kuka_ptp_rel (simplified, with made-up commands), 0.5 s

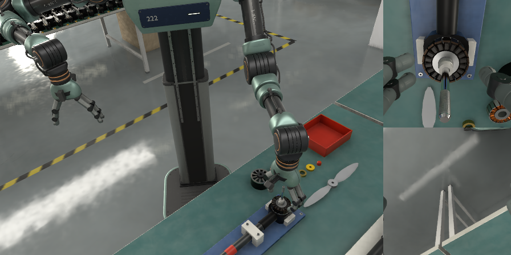R joints -19 80 136 69 -83 -45, 322 -352 294, 0 0 -100, 0 100 0, 126, tips 0 -75 146, 12 74 147, -12 74 147. L joints 27 4 62 3 -89 32, 560 270 98, 0 0 -100, -83 -56 0, 68, tips 0 43 146, 12 -42 146, -12 -42 146. Torso joints 889. Base. Camera 1121 46 868, -77 -3 -64, 4 99 -10

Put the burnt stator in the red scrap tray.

R: PTP_REL {A1 -0.06, A2 0.12, A3 0.02, A4 0.04, A5 0.11, A6 0.06}
L: PTP_REL {A1 0.45, A2 -0.19, A3 -5.26, A4 -0.28, A5 5.21, A6 -0.93}
L: GRIP(67.1)
L: SET_thumb({thumb_x 0.0, thumb_y -1.8, thumb_z -0.2})
L: SET_index({index_x 0.0, index_y 2.6, index_z 0.0})
L: SET_middle({middle_x 0.0, middle_y 2.7, middle_z 0.0})
